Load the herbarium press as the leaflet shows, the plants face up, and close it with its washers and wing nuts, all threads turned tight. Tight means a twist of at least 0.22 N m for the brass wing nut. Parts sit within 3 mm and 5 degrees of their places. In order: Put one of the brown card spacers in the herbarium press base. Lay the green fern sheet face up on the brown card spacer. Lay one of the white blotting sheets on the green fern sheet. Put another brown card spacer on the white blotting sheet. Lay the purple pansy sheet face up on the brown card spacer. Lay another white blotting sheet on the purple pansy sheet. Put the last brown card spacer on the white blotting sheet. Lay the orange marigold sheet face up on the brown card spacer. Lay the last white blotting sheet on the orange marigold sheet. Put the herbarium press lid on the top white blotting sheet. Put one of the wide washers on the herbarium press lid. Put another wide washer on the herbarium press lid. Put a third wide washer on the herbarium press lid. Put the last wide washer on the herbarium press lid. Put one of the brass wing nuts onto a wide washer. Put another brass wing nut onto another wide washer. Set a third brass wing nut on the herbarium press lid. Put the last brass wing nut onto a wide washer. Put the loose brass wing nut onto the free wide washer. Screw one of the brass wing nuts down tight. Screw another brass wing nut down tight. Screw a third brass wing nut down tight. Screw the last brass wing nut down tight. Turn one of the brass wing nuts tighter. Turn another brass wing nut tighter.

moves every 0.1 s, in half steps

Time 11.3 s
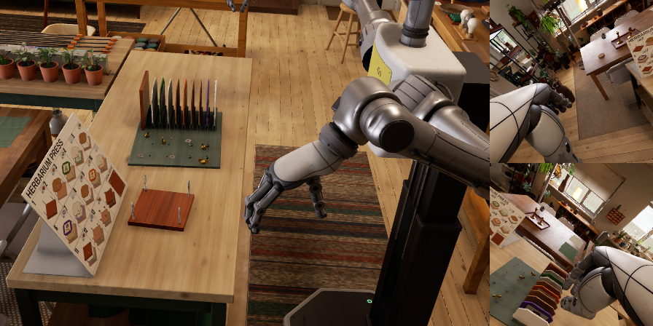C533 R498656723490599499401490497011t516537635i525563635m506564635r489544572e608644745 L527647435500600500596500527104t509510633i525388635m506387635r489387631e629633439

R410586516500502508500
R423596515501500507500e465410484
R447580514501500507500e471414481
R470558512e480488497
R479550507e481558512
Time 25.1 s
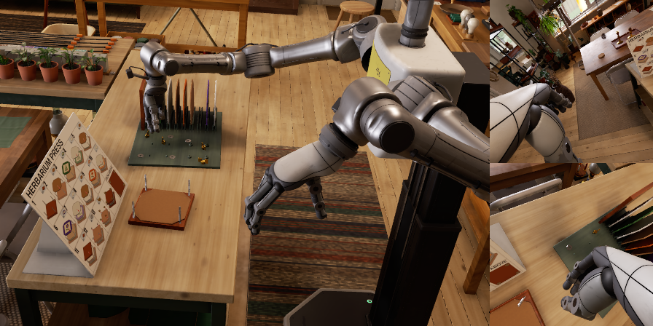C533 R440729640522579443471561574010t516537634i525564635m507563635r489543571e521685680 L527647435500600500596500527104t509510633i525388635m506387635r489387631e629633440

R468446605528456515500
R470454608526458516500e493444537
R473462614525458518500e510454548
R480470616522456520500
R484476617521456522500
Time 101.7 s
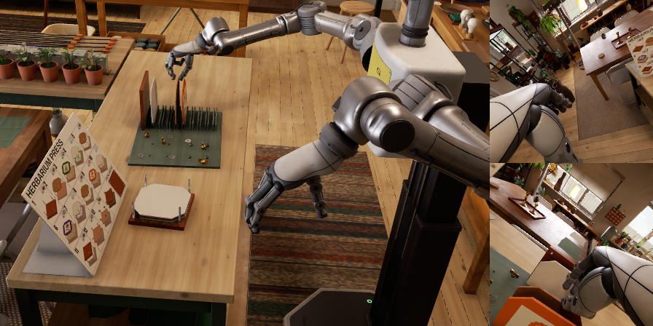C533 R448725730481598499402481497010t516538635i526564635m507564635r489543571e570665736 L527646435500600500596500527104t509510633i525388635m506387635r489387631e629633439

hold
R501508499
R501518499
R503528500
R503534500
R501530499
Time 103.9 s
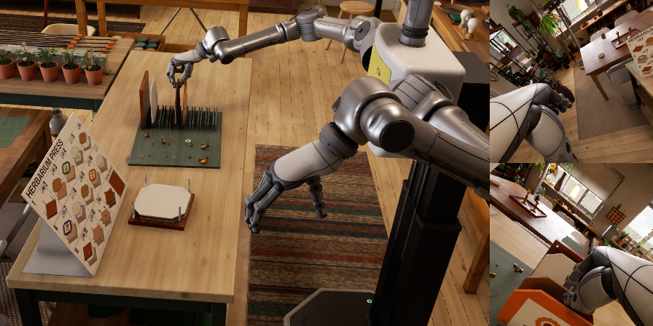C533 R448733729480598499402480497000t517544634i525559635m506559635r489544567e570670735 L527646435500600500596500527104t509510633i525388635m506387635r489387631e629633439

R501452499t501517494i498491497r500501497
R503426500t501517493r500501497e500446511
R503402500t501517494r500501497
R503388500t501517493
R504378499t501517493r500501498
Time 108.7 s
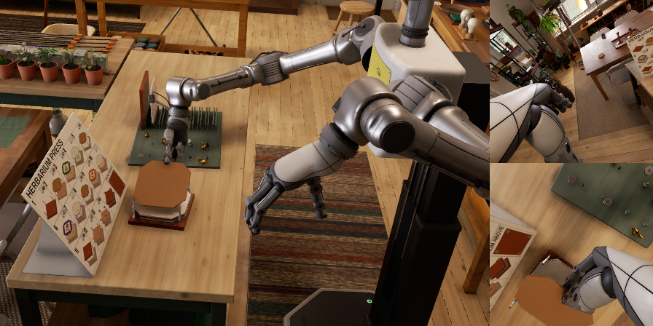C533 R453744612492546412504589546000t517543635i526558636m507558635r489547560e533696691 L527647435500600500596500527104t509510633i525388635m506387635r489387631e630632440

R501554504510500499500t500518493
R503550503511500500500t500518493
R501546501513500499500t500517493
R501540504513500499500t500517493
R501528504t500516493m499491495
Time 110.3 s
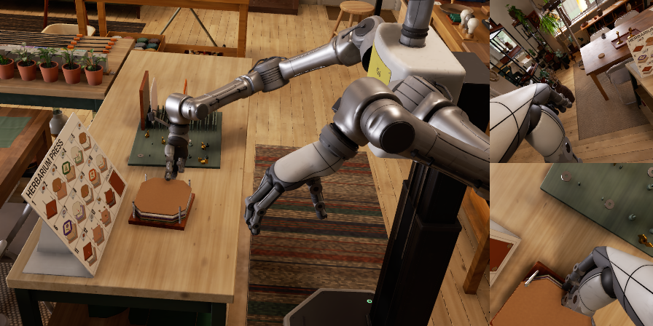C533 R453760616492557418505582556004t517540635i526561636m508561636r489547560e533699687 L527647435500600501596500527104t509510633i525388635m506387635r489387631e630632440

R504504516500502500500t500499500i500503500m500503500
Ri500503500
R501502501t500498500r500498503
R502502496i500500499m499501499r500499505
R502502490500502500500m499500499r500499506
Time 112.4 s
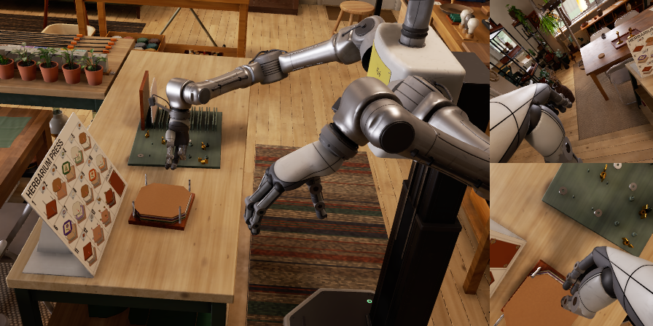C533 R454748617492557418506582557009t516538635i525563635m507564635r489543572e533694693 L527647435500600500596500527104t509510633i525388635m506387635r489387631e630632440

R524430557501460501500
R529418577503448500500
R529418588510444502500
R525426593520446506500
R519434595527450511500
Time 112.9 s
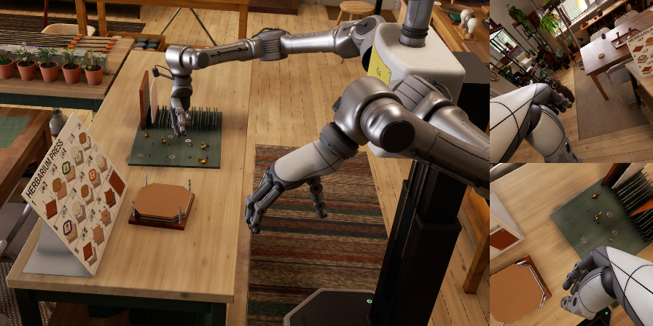C533 R462728636524562425480578559010t516537635i525563635m507564635r489543572e533678705 L527646435500600500596500527104t509510633i525388635m506387635r489387631e630632440

R516442598528452512500e506430538
R514450602529452516500
R511456608528452520500
R511464611524454522500
R509470611522454523500
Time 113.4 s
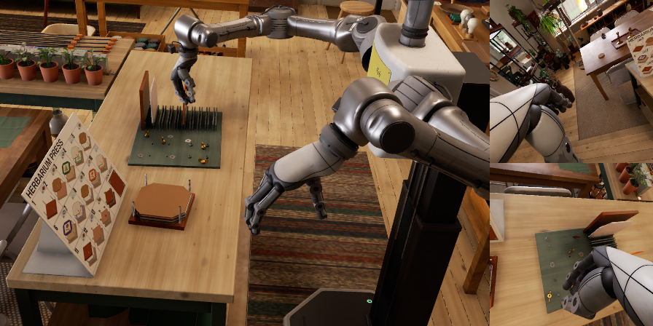C533 R465714665539583460441556558010t516537635i525563635m507564635r489543572e540663719 L527647435500600501596500527104t509510633i525388635m506387635r489387631e630632440

R504478609519454526500
R503484610518454527500
R499490609515454530500
R496494606513454531500e571474546
R495502602509454533500e573476541
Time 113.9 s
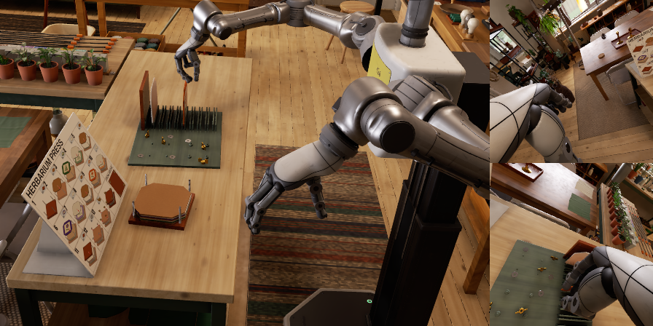C533 R464709699524597492408525529010t516537635i525563635m507564635r489543572e558656732 L527646435500600501596500527104t509510633i525388635m506387635r489387631e630632440

R492510599506456536500e570482536
R488518597505462537500
R484524590502470537500
R481532576501482535500
R480536560499494531500
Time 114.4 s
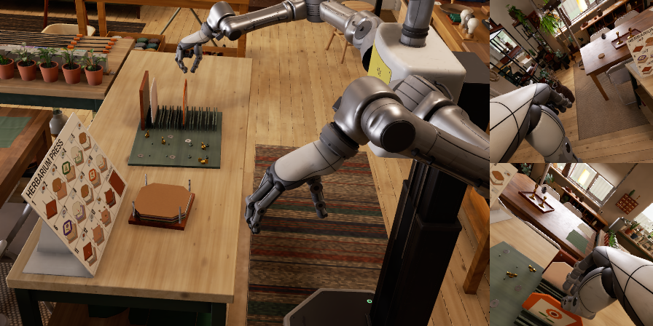C533 R459714724493600500400493497010t516537635i525563635m507564635r489543572e574655740 L527646435500600500596500527104t509510633i525388635m506387635r489387631e629632440

R483544541498498524500
R488548522498500516500
R496542510500502508500
R500532503
R501518501
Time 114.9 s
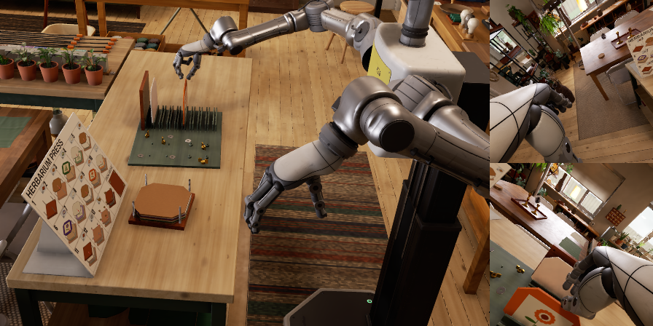C533 R455724730480598500402480497010t516537635i525563635m507564635r489543572e576663739 L527646435500600500596500527104t509510633i525388635m506387635r489387631e629632440

hold
hold
hold
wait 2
R503500497
R502500496
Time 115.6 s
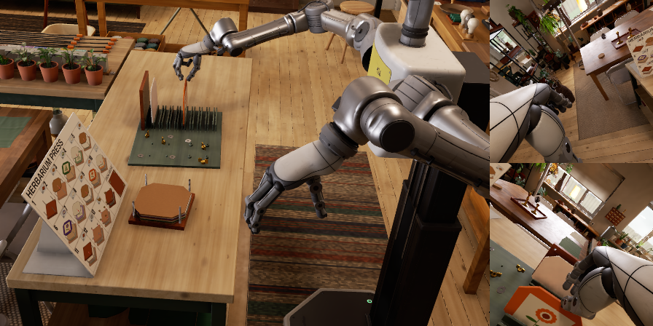C533 R455725730480598500402480497010t516537635i525563635m507564635r489543572e576664739 L527646435500600500596500527104t509510633i525388635m506387635r489387631e629632440

hold
hold
hold
R504510502499500501500
R504518502
R503526500
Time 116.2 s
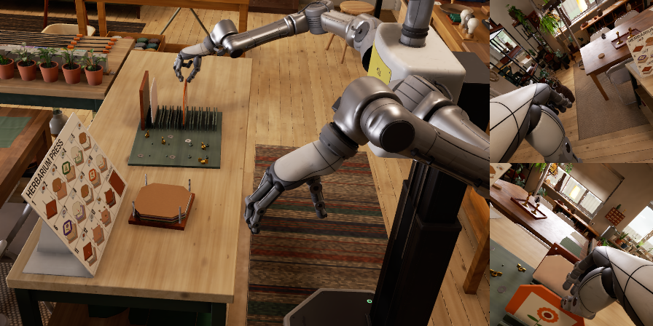C533 R455727730480598499402480497010t516537635i525563635m507564635r489543572e577665739 L527646435500600500596500527104t509510633i525388635m506387635r489387631e629632440

R503530500
R504528502
R504522502
R503512500
hold
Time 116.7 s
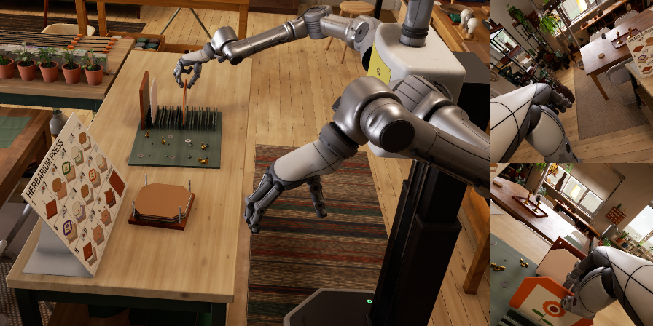C533 R456733730480598499402480497010t516537635i525563635m507564635r489543572e576669738 L527646435500600500596500527104t509510633i525388635m506387635r489387631e629632440

hold
Rt500502500m500498500
Rt501506500i500496500m500495500
Rm500495500
Rt501505500i500496500m500495500
Rt500501500i500496501m500499500
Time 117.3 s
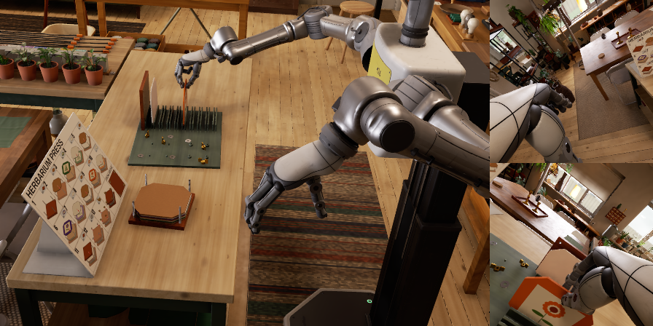C533 R456733730480598499402480497002t517541635i526560635m507559636r489543572e576669738 L527646435500600500596500527104t509510633i525388635m506387635r489387631e629632440

Rt500502499i499500500m500499499
R503504500t501509497i499498498m500496498r500500499
Rt502516495i499495497m500493497r500500497
Rt502519493i499492497m499491496
R500496500t502517493r500500497
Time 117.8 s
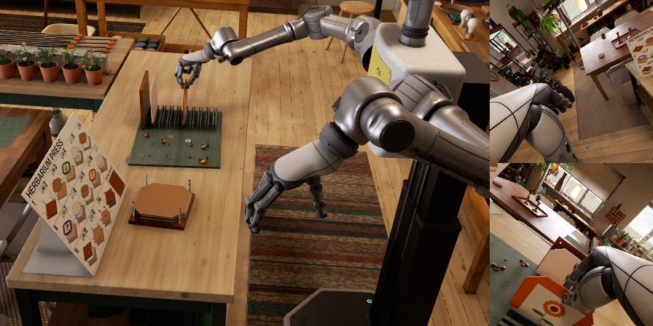C533 R456733730480598499402480497000t517544634i526559635m507559636r489544569e576669738 L527646435500600500596500527104t509510633i525388635m506387635r489387631e629632440

R500488500t501516494m499490495r500500497
R503466500t501516494r500500497
R503442500t501516494i498492497r500500497
R503416500t501517494r500501497
R503398500t501517494r500501497
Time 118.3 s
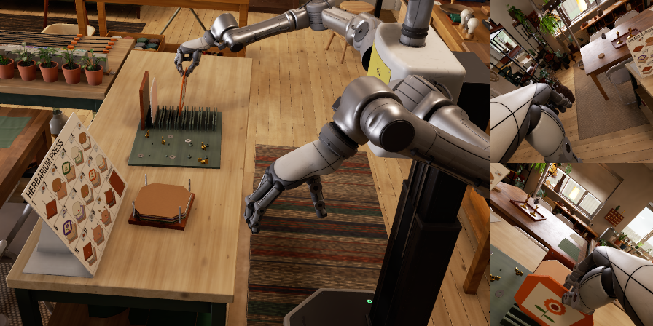C533 R455718730480598499402480497000t517543634i525559635m507558635r489544564e577661740 L527646435500600500596500527104t509510633i525388635m506387635r489387631e629632440

R503384500t501517494m499492496r500501497
R504380499t501517494r500501497
R509384489499504493500t501517493
R512396475498512486500t501517493r500501499
R515426452498524477500t501517493r500501499e468468489
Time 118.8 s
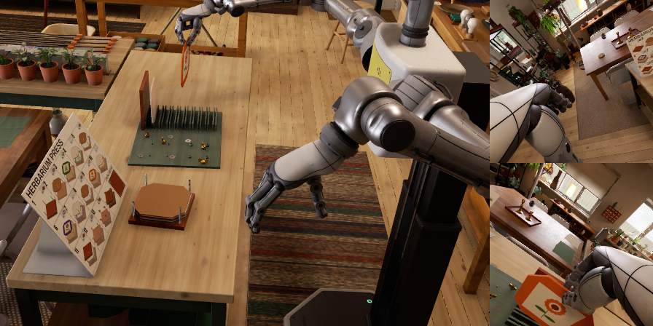C533 R457687726487599499401487504000t517544634i525559635m507558635r489546561e578645741 L527646435500600500596500527104t509510633i525388635m506387635r489387631e629632440

R519456433497536467500t501517494e447482482
R518482417494542464500t501517494
R515500406492544466500t501517494
R512514397490544466500t501517494
R510524391487544466500t501517494
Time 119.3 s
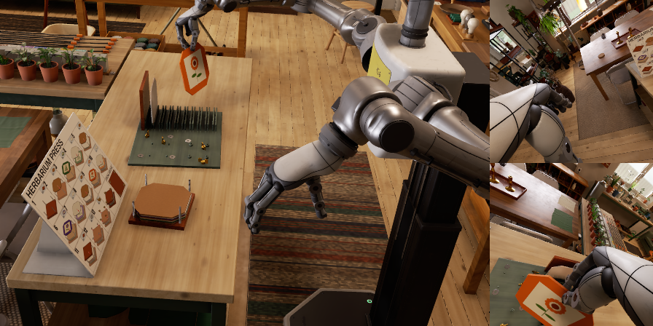C533 R463685701516598491411519542000t517543635i525559635m507558635r489546560e561645734 L527646435500600500596500527104t509510633i525388635m506387635r489387631e629632440

R507534386484546468500t501517494
R504542383481546471500t501517494
R503550381478544471500t501517494
R502554380475542474500t501517494e429532440
R499558383475542477500t501517494e438536440
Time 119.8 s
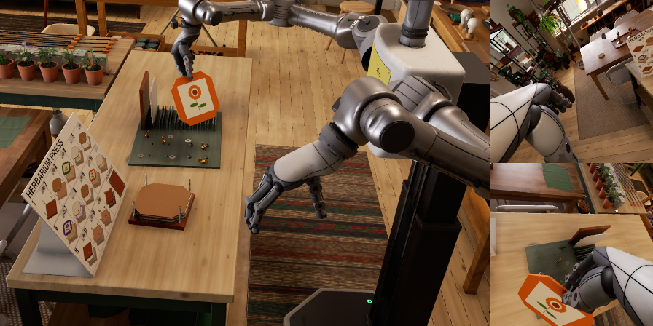C533 R464697667531587461444550566000t517543635i525559635m507558635r489546560e540654720 L527646435500600500596500527104t509510633i525388635m506387635r489387631e629632440

R497560384472544480500t501517493
R494562387471544484500t501517493
R493562391469544485500t501517494
R491564395468544486500t501517494m499493497
R490564402466544491500t501517494
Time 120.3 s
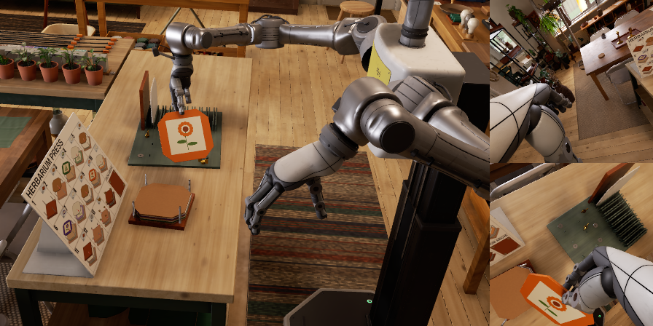C533 R461713635520567428482574564000t517543635i525559635m506558635r489546560e530670706 L527647435500600500596500527104t509510633i525388635m506387635r489387631e630633440

R487560408466546494500t501517493
R485556418466546496500t501517494
R482554429469540499500t500517494
R480554442472532502500t500517494
R484560463483520502500t500517493
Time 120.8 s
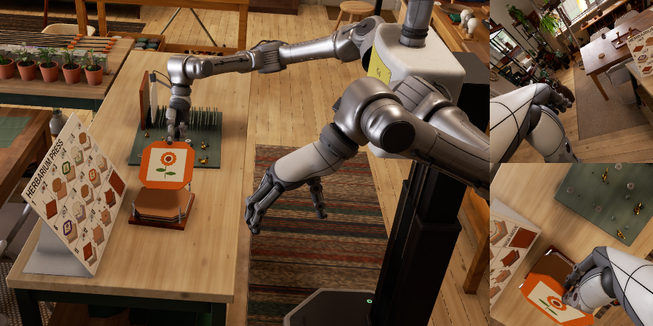C533 R455727613493544410504590543000t517543635i525559635m506558635r489546560e532688697 L527647435500600500596500527104t509510633i525388635m506387635r489387631e630633440

R490564484494510503500t500517493m500493497
R497552497t500517493
R500538503t500517494
R503520503501500501500t500517494
Rt500517494
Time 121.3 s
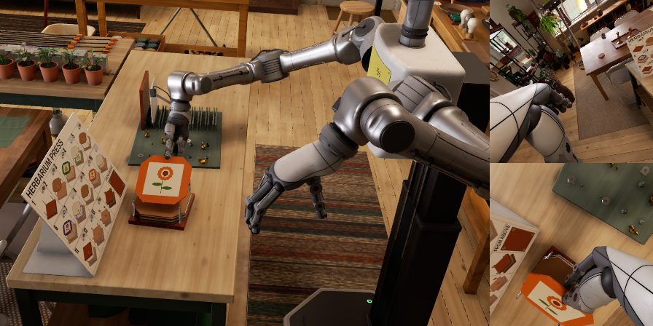C533 R454737612491543410504590543000t517543635i525559635m507558635r489546560e534695694 L527646435500600500596500527104t509510633i525388635m506387635r489387631e630633440

Rt500517493
Rt500517493
Rt500517493
Rt500517494
R501500504t500517494
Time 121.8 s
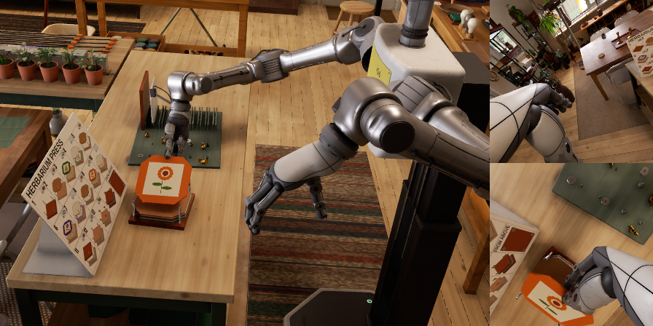C533 R454737612491543410504590543000t517543634i525559635m507558635r489546560e534695694 L527647435500600501596500527104t509510633i525388635m506387635r489387631e630633440

R503500506t500517494
Rt500517493
Rt500517493
Rt500517493
Rt499517494m500494497
R500508503t499517494
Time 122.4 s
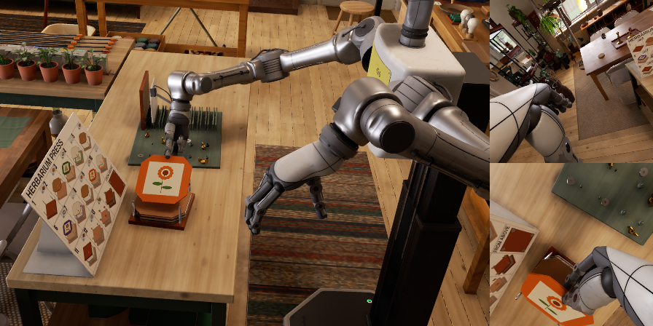C533 R454737612491543410504590543000t517543634i525559635m507558635r489546560e534695694 L527647435500600500596500527104t509510633i525388635m506387635r489387631e630633440

R500520503503500500500t499517494
R498534504504498499500t499517493
R497548503507498499500t499517493
R497554503508498500500t499517494e489502480
R499554501511498500500t499517494
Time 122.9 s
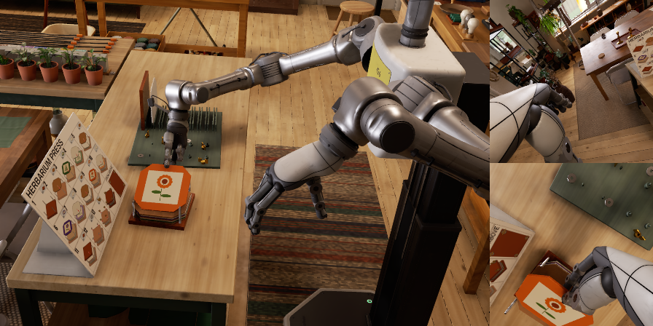C533 R453748613492548413504588548000t517543634i525559635m507558635r489546560e533696691 L527646435500600500596500527104t509510633i525388635m506387635r489387631e630632440

R500548503513498499500t499517494
R501544504513500499500t499516494m499492497
R501534504511500500500t499516494m499492496
R501522504t499516494i498491496m499491495
R501510504t499515494
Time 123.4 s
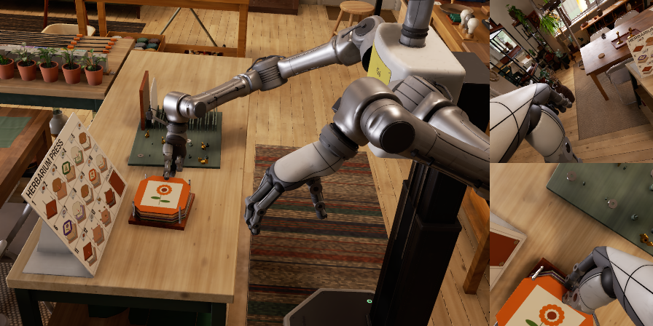C533 R453758613494556417504583556000t517544634i526560635m507560636r489546560e532698686 L527647435500600501596500527104t509510633i525388635m506387635r489387631e630632440

Rt499515494
R503502503t499515494
Rt499515494
Rt499515494
R503500503t499508498i499495499m499495498
R506500506t500500501i500500501m500500501
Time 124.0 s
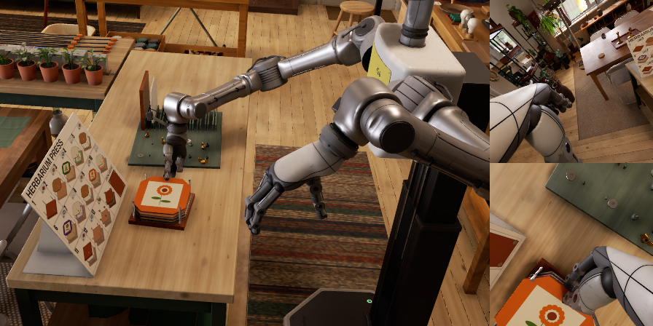C533 R453758614494556417504583556000t517544634i526560635m507560636r489546560e532698687 L527647435500600500596500527104t509510633i525388635m506387635r489387631e630632440

R505500509t500499500i500501500m500501500
R507500510
R508502514501502499500t500499499i500500499m500500499
R507504516501504499500i500501499m500501499
R504506516500504500500t500498499i500503499m500503499
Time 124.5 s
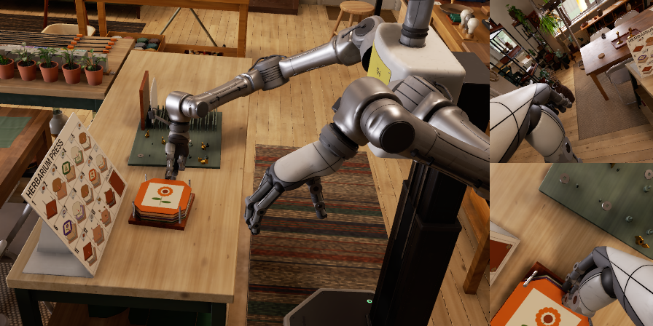C533 R454759617492557418506582556005t517541634i526562635m508562636r489546560e533698689 L527647435500600501596500527104t509510633i525388635m506387635r489387631e630632440

R503506511500504500500t500498500i500502500r500500501
Rt500498501i500500501r500498505
Rt500498501m499500500r500497507
R502500496i500499500r500497507
R502500490r500499506
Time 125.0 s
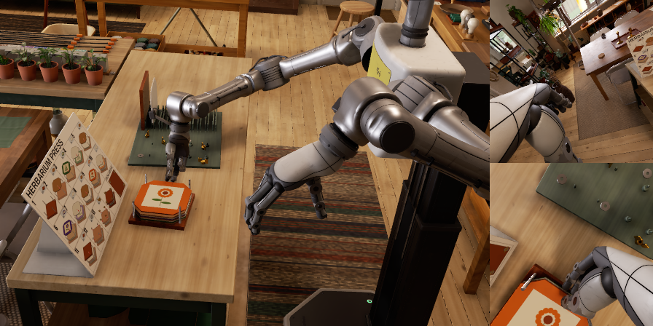C533 R454759617491557418507582556009t517538634i526563636m507564635r489543567e534699689 L527647435500600501596500527104t509510633i525388635m506387635r489387631e630632440

R502502487
R500502489
R500500492r500500501
hold
R503494506
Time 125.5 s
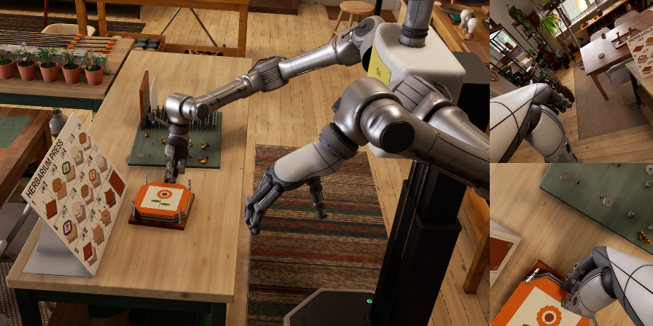C533 R454759614491557418507582556009t516538634i526563635m507564635r489543571e533699687 L527647435500600501596500527104t509510633i525388635m506387635r489387631e630632440

R504486513
R504472516
R504456516
R503452511
R501462507
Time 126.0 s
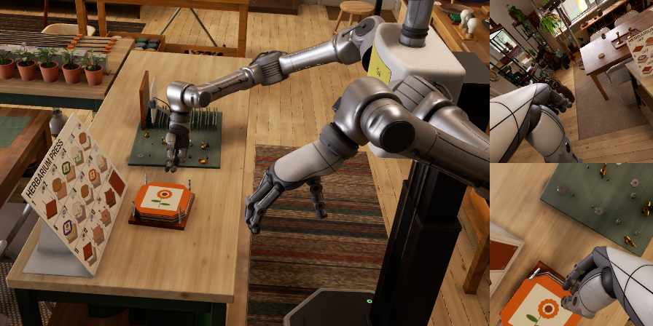C533 R454749618491557418507582557009t516538634i526563635m507564635r489543571e533696692 L527646435500600500596500527104t509510633i525388635m506387635r489387631e630632440

R501476504
R501490501500500500500
R501498501
hold
hold
R497478514506490500500t500499500i500501500
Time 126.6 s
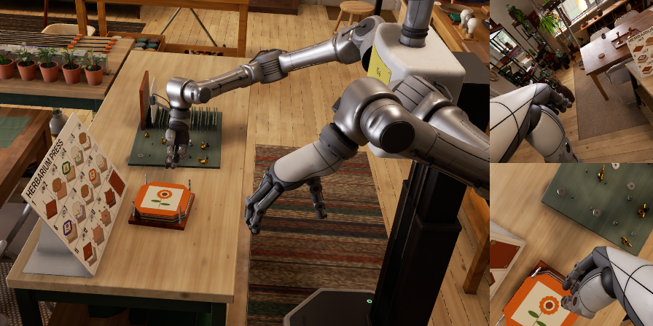C533 R454747618491557418507582557009t516538634i526563635m507564635r489543571e533694692 L527647435500600500596500527104t509510633i525388635m506387635r489387631e630632440

R491454528513478502500
R486430546521468502500
R481416562527460502500e462414506
R477412577528454504500e463410505
R474418586528454506500e473416506
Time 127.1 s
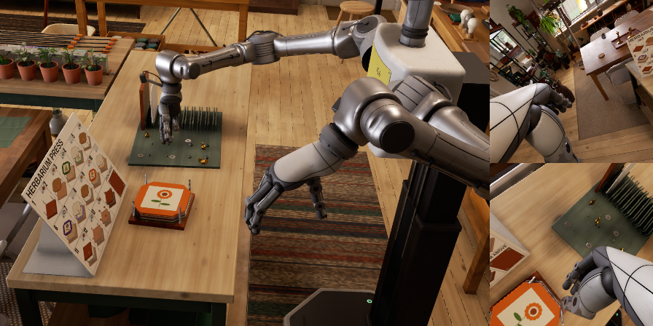C533 R450729632513572432484569571010t516537634i526563635m507564635r489543571e525677695 L527647435500600500596500527104t509510633i525388635m506387635r489387631e630632440

R472428596530454508500
R473436603527454511500
R475446607527456513500
R473454611526456516500
R473462614522456518500
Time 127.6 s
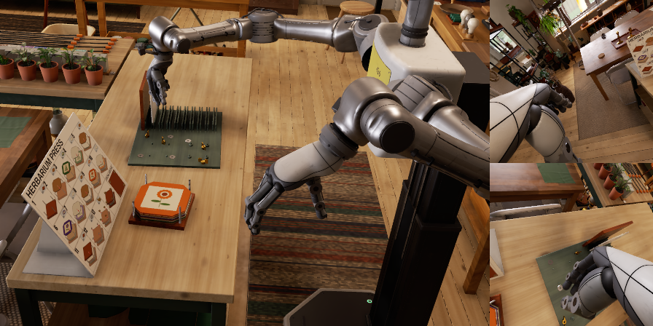C533 R442712661528589463447547571010t516537634i526564635m507564635r489543571e524661701 L527647435500600500596500527104t509510633i525388635m506387635r489387631e630632440

R473470617521456519500
R476480620519456523500e530476546
R477486618518456524500e538484549
R477494615516454526500e543492548
R479502611513454529500e545500548
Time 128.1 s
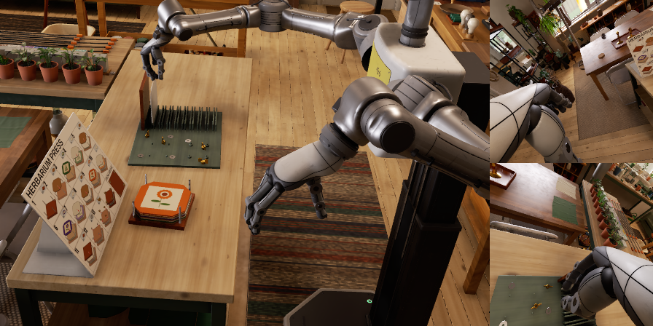C533 R434707694519598490414522547010t516537634i526564635m507564635r489543571e534655713 L527647435500600501596500527104t509510633i525388635m506387635r489387631e630632440

R482512608511456529500e544508544
R483520601509456530500e546510539
R485528592506456530500
R488534583504458530500
R491538569501468530500
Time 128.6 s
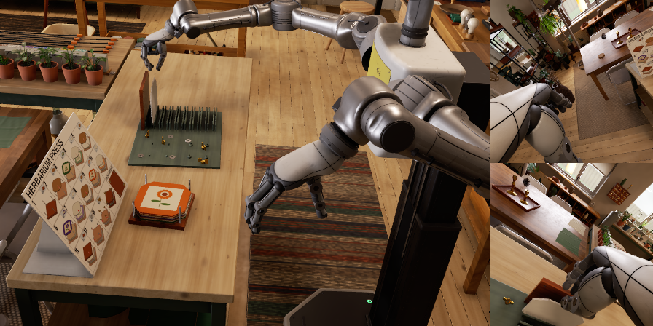C533 R428712721495600501400495507010t516537634i526564635m507564635r489543571e545658723 L527646435500600501596500527104t509510633i525388635m506387635r489387631e630632440

R496542554499480525500
R498546535498490518500
R500548520500496511500
R501540507
R501530501500500503500
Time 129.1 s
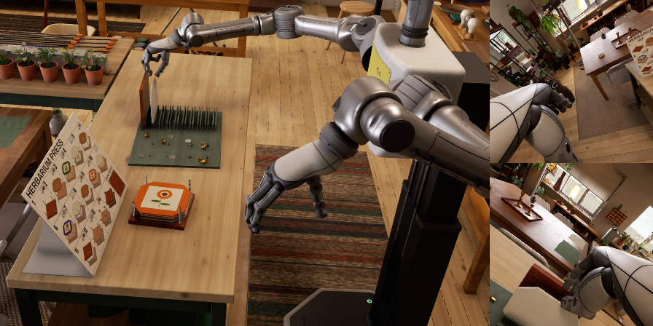C533 R426723729481598499402481497010t516537634i526564635m507564635r489543571e548666724 L527646435500600500596500527104t509510633i525388635m506387635r489387631e630632440

R503516500
hold
hold
R503502500
hold
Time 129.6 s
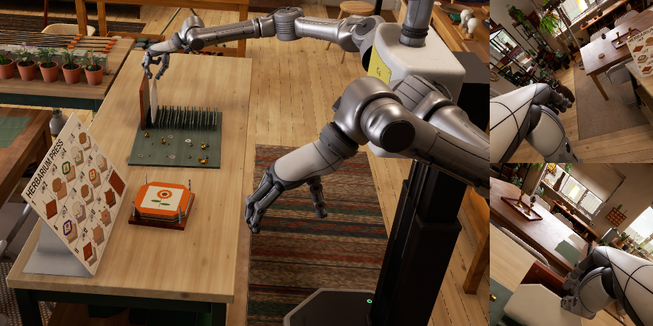C533 R426725729480598499402480497010t516537634i526564635m507564635r489543571e548667724 L527646435500600500596500527104t509510633i525388635m506387635r489387631e630632440

hold
R501500499
R503500497
hold
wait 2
R500508500
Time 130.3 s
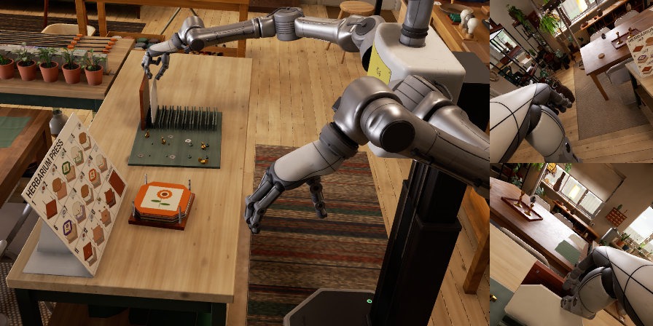C533 R426725729480598499402480497010t516537634i526564635m507564635r489543571e548667724 L527646435500600500596500527104t509510633i525388635m506387635r489387631e630632440

R497518500
R496526498
R497532500
R500528500
R501520501
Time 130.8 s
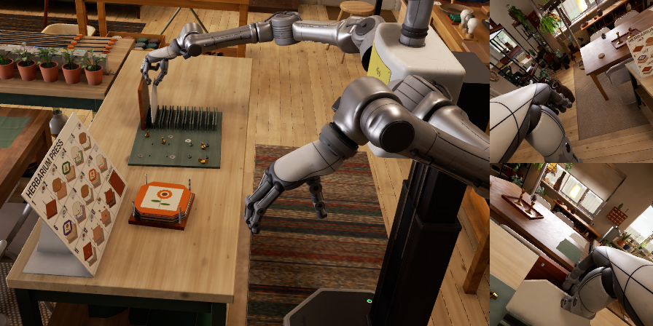C533 R425731729480598499402480497010t516537634i526564635m506562635r489543571e546671721 L527646435500600500596500527104t509510633i525388635m506387635r489387631e630632440

R501514501
hold
Rm501503501
Rm501504501
R503502500t500502500i500498500m500501501
